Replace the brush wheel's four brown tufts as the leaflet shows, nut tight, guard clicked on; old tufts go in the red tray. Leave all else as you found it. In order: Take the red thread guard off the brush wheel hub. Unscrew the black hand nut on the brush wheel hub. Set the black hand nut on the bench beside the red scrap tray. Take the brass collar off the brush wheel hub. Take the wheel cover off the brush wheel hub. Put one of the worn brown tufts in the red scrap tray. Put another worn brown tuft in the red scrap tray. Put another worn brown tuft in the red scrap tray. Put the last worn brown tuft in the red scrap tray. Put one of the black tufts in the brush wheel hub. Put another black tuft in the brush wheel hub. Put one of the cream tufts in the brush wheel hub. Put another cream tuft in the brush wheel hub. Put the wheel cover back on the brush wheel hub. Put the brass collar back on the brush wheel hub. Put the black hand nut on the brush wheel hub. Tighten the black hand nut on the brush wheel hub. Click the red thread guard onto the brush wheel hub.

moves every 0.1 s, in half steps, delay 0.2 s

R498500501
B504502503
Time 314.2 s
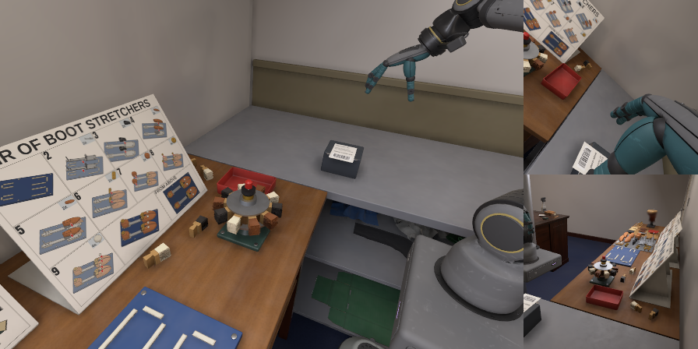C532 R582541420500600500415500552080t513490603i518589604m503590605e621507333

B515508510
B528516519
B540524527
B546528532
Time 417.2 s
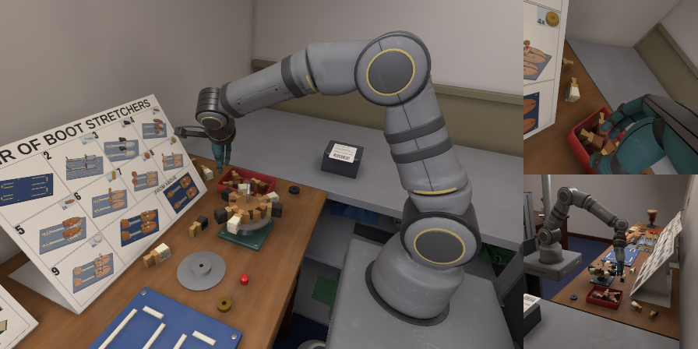C532 R480590405499600500498500600029t512519604i520560605m506560605e550514350

R472506427500402500500
R471514430498402501500
R472522432498404501500
R475532439498414501500
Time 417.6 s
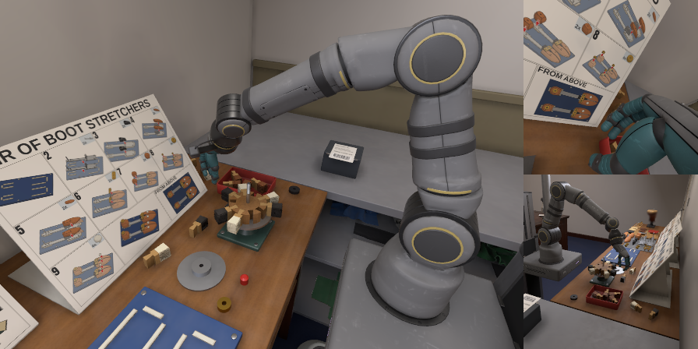C532 R475591392500600500439500579029t512519604i520560605m506560605e559510347

R479540450500428500500
R485546465500450500500
R488544481498470501500
R495530491498486501500
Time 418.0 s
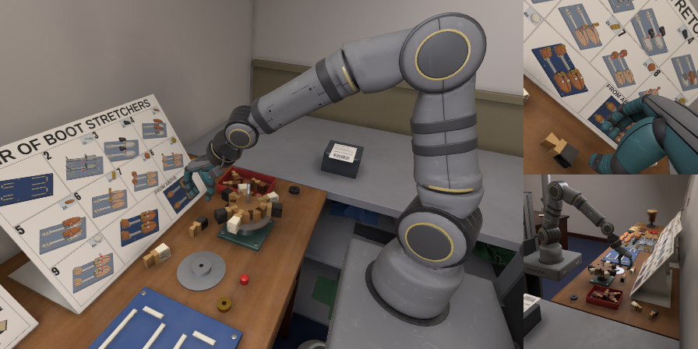C532 R471598382500600500409500542029t512519604i520560605m506560605e559510351

R499514498
hold
hold
hold
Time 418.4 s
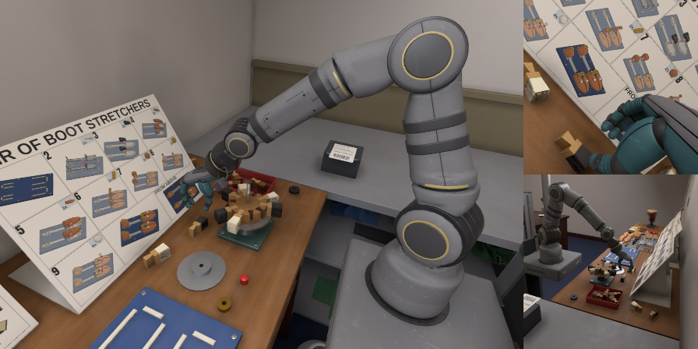C532 R471602380500600500407500536029t512519604i520560605m506560605e558512353

R500516500500504500500
R502532499500508500500
R501548497499510498500
R502552499499508498500
R501544502
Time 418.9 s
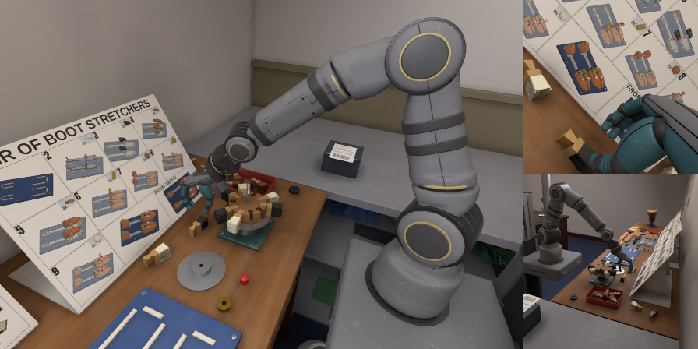C532 R471605380500600500408500538029t512519604i520560605m506560605e556512353

R501532502500502500500t500502500i500497500m500497500
R501518502t500504500i500495500m500495500
Ri500495500m500495500
Rt500504500i500495500m500495500
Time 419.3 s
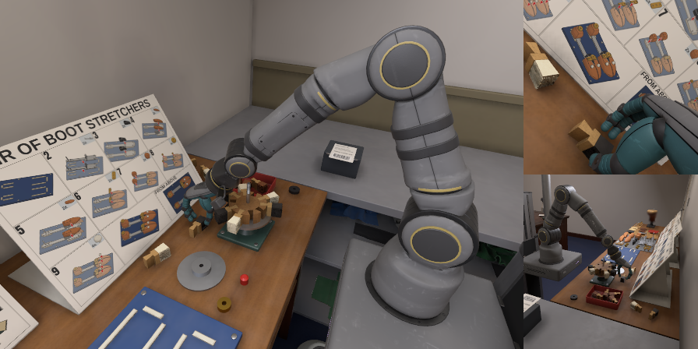C532 R471613380500600499409501542026t512519604i520559605m506559605e550514351

R500500500i500495500m500495500
Rt500503500i500495500m500495500
Rt500501501i500495500m500495500
Rt500501500i500499500m500499500
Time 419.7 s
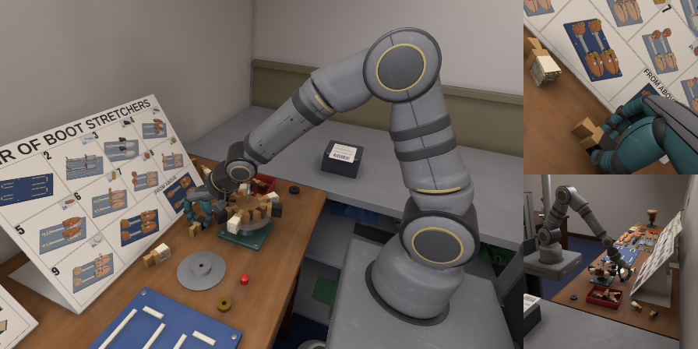C532 R471614380500600499409500542017t513523604i520553605m506553605e550514351

Rt501507498i499497499m499497498
Rt501514496i499495498m499495497
R499496503t502517494i498493497m499493496
R501478502t501515495
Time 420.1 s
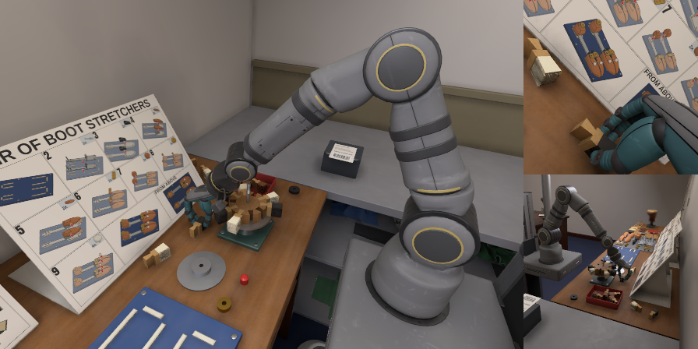C532 R471614380500600499409500542015t513523604i520551606m505551605e550514351

R501452502t501516495i499492497m500492497
R513420506
R527396513
R555388526502498499500
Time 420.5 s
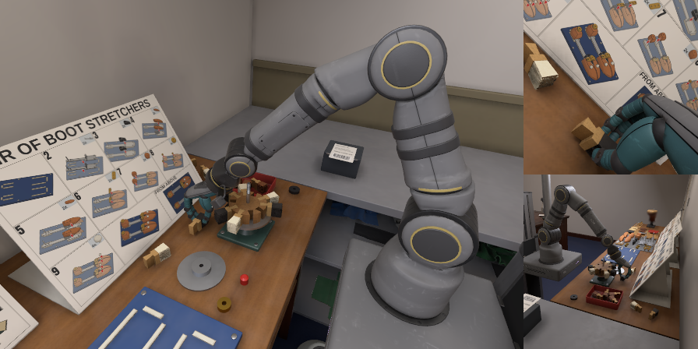C532 R471609380500600499409500542013t513525604i520550605m505551605e555512351

R580394536
R605412546502496499500
R615434550500494500500
R613470549501494502500
